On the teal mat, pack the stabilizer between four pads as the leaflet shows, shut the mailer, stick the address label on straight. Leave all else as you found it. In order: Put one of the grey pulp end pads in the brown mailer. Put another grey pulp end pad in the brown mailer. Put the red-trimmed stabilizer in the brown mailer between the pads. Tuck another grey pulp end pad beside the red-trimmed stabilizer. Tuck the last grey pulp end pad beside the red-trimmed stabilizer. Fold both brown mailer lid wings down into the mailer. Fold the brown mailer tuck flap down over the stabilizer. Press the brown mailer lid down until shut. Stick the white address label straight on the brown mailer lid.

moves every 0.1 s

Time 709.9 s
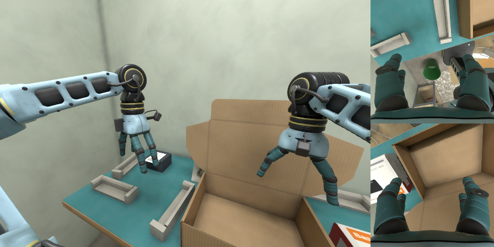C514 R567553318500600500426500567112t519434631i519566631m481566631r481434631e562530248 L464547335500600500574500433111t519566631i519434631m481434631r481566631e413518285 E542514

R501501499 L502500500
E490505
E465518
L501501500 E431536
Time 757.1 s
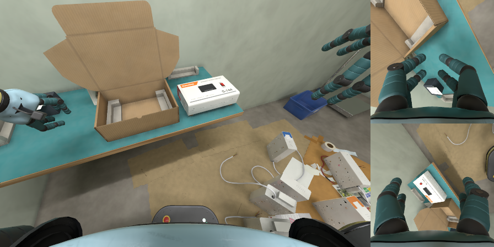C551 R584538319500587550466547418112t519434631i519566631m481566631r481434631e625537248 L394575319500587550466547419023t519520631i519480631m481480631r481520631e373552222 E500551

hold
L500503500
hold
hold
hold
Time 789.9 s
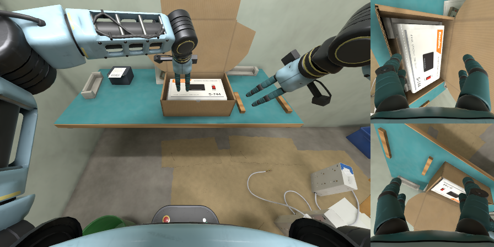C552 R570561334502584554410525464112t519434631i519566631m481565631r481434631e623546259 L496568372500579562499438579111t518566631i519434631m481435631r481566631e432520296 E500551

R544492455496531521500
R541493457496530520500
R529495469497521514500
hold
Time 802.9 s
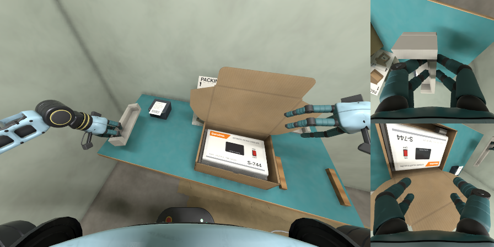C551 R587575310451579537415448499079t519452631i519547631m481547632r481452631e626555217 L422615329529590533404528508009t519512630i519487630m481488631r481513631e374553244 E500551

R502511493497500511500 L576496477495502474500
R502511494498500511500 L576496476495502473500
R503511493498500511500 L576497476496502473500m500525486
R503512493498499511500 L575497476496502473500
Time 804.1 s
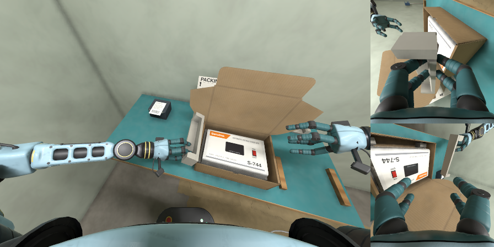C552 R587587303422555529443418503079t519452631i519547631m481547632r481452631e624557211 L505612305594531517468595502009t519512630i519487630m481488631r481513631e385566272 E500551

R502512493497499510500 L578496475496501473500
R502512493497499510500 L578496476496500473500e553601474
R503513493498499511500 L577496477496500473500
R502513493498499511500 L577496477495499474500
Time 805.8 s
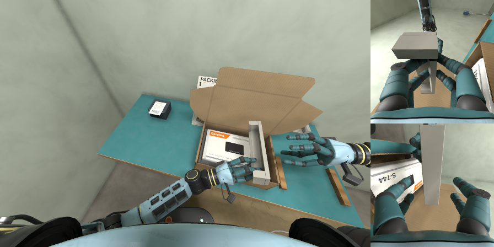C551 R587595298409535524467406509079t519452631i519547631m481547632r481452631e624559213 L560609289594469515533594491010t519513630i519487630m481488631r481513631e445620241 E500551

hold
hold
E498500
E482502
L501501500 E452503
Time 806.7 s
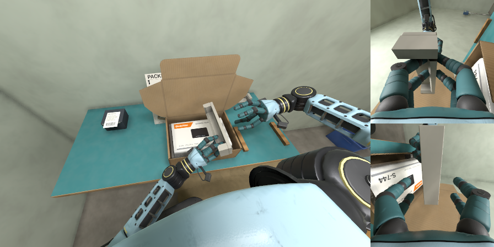C553 R547595332408535479466406492079t519452631i519547631m481547632r481452631e619558272 L527609311577469556533594507010t519513630i519487630m481488631r481513631e447620215 E473553

E426505
hold
hold
hold
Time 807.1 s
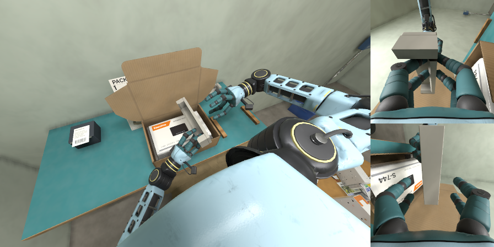C554 R527595339414535462468406486079t519452631i519547631m481547632r481452631e609558295 L511609315564469570531594514010t519513630i519487630m481488631r481513631e451620206 E462554

hold
hold
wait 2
R489507496499500501500e498504504
R478513491497500501500
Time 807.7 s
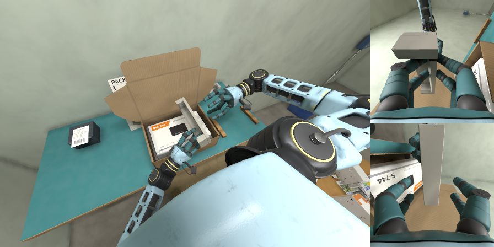C554 R525595339414534462469406486079t519452631i519547631m481547632r481452631e608558295 L511609316564469570531594514010t519513630i519487630m481488631r481513631e451620206 E462554

R472515488497500501500
R472514487498500501500
R475512488
R478510490 L502500500
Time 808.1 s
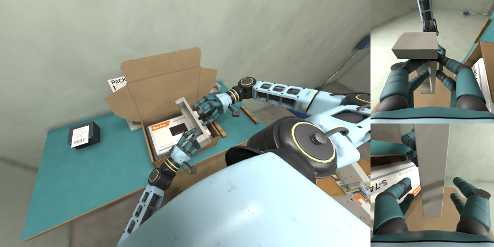C554 R515600335414532460470405489079t519452631i519547631m481547632r481452631e607559299 L511609316564469570531594514010t519513630i519487630m481488631r481513631e451620206 E462554

R486507493
hold
R499501499
hold
hold
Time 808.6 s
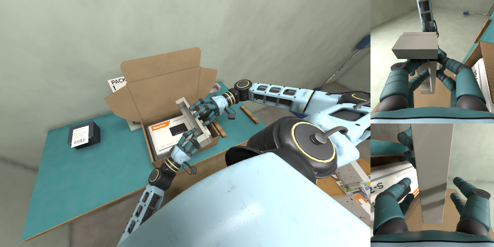C554 R511601333414532461470405489079t519452631i519547631m481547632r481452631e606558300 L511608315564469570531594514010t519513630i519487630m481488631r481513631e451620206 E462554

Rt500505500i500496500m500497500r500504500
Li500512495m500521489
Rt500505500r500504500
Rt500505500i500496500m500497500r500504500
Rt500505500i500496500m500497500r500504500
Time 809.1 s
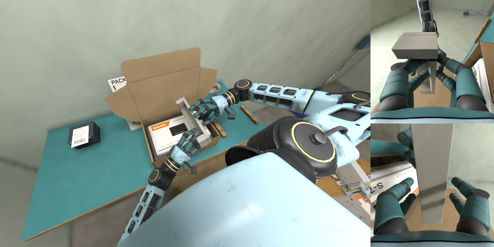C554 R511601333414532461470405489070t519458631i519544631m481544632r481456631e606558300 L511608315564469570531594514010t519513630i519487630m481488631r481513631e451620206 E462554

Rt500505500i500496500m500496500r500504500
Rt500505500i500496500r500505500
Rt500505500i500496500m500496500r500505500
Rt500505500i500496500m500496500r500505500
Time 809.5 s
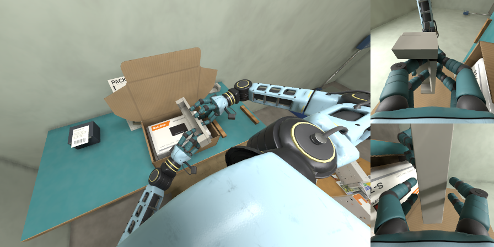C554 R511601333414532461470405489059t519464631i519539631m481541632r481461631e606558300 L511608315564469570531594514010t519513630i519487630m481488631r481513631e451620206 E462554

Rt500505500i500495500m500496500r500505500
Rt500505500i500495500m500496500r500505500
Rt500499500i500495500m500496500r500505500
Rt500499500i500500499m500495500r500505500
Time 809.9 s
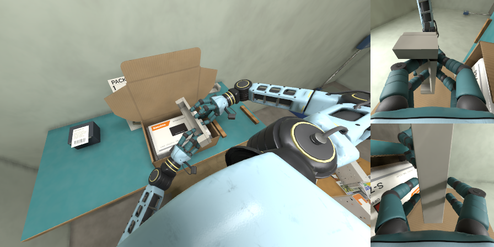C554 R511601333414532461470405489052t519467631i519536632m481536632r481467631e606558300 L511608315564468570531594514010t519513630i519487630m481488631r481513631e451620206 E462554

Rm500495500r500505500
Ri500501500m500499500r500500499
Rt500505499i500491499m500492498r500508498
Rt500511498i500483498m500484497r500516497
Rt500514497i500478496m500478495r500522495
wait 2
Lt500494498i500509497m500516492r500486494
Lt500498499i500503499m500506498r500495498
Lt500501500i500499500m500499500r500501500
Lt500503500i500497500m500497500r500503500
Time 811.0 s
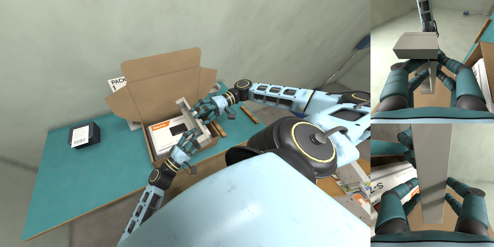C554 R511601333414532461470405489048t519468631i519533631m481533631r481469631e606558300 L511608315564468570531594514011t519514631i519486630m481487631r481514631e451620206 E462554

Lt500505500i500495500m500495500r500505500
Lt500509500i500490500m500490500r500509500
Lt500507500i500493500
Lm500494500r500505500
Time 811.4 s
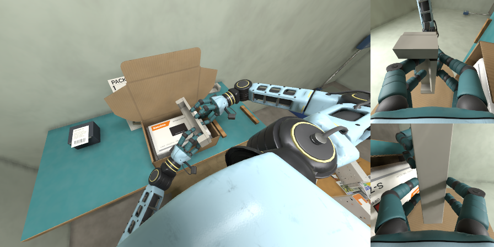C554 R511601333414532461470405489049t519468631i519533631m481533631r481469631e606558300 L511608315564468570531594514027t519522631i519479631m481479631r481522631e451620206 E462554

Lm500498500
hold
L500501500
L497502496
L493504491
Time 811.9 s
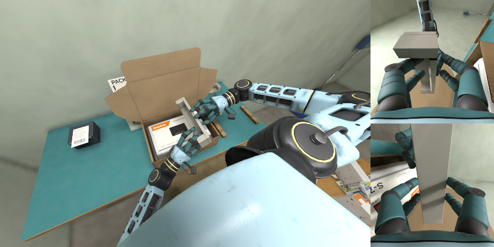C554 R511601333414532461470405489049t519468631i519533631m481533631r481469631e606558300 L511609315564469570531594514029t519523631i519477631m481477631r481523631e451620205 E462554

L485508482
L477512475
R503502502502500495500 L469513470e481498466
R505503504505500489500 L463512468e478496465
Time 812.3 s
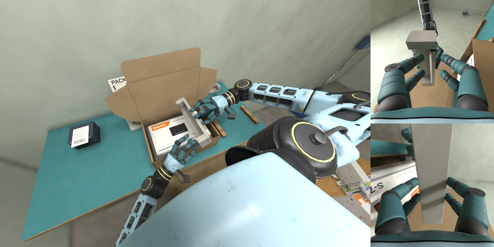C554 R511602333414534461468406488049t519468631i519533631m481533631r481469631e606558300 L503612307564469570531594513029t519523631i519477631m481477631r481523631e447620197 E462554

R509506508509500480500 L459508471e476494467
R511508510512500473500 L459504477e478493473
R513509512515500468500 L471501486e485495482
R513509513516500466500 Le493497491
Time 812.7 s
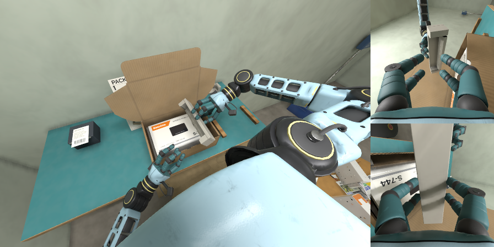C554 R514604335425557465447418479049t519468631i519533631m481533631r481469631e607555301 L491614299564469570531594513029t519523631i519477631m481477631r481524631e440618187 E462554

R513510513516499466500
R513510513516499466500 L500500500501500500500
R513511513516499465500
R512511513516500465500
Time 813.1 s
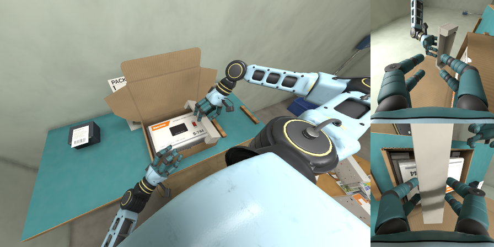C554 R520609340460590481418456464049t519468631i519533631m481533631r481469631e604552307 L489614298564468570531594514029t519523631i519477631m481477631r481524631e439617187 E462554

R512511513516500466500
R511510512515500468500
R508507508511500477500
hold
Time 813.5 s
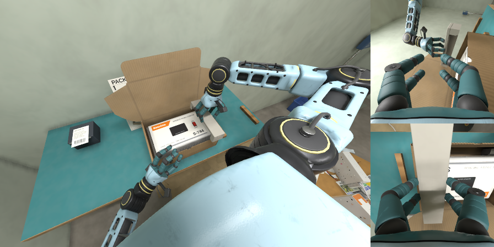C554 R524613345496600498409495459049t519468631i519533631m481533631r481469631e597551317 L489614298564468570531594514029t519523631i519477631m481477631r481524631e439617187 E462554

R502501501
hold
hold
hold
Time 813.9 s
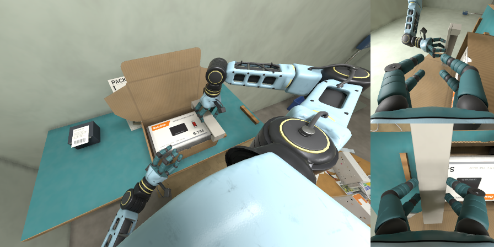C554 R525613345500600499409499459049t519468631i519533631m481533631r481469631e596551318 L489614298564468570531594514029t519523631i519477631m481477631r481524631e439617187 E462554

R498507509
R495513517500500501500
R493517524499500502500
R492517524
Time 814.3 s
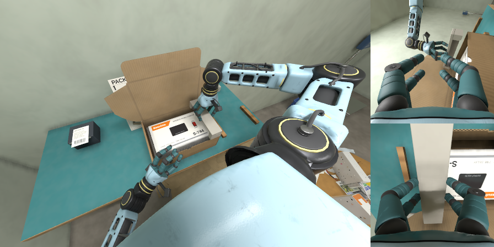C554 R522617351498600499409498459049t519468631i519533631m481533631r481469631e594552321 L489614298564468570531594514029t519523631i519477631m481477631r481524631e439617187 E462554

R495518517
R498519509
R500520503
R501519501
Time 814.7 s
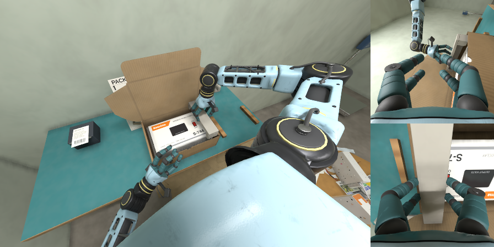C554 R521624354498600498409498459049t519468631i519533631m481533631r481469631e591553324 L489614298564468570531594514029t519523631i519477631m481477631r481524631e439617187 E462554

R501520500
R501519500
R502513500
hold
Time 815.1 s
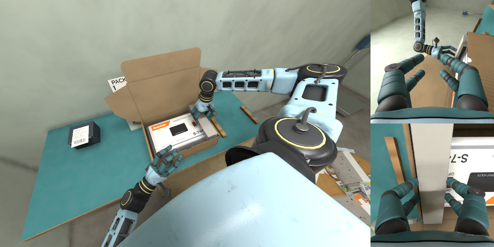C554 R521629354498600498409498459049t519468631i519533631m481533631r481468631e590554325 L489614298564468570531594514029t519523631i519477631m481477631r481524631e439617187 E462554

R501502500
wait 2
Rt500506499i500490498m500490498r500511498
Rt500501500i500501500m500499500r500499500
Rt500498500i500502500m500502500r500498500
Rt500496500i500504500m500504500r500496500
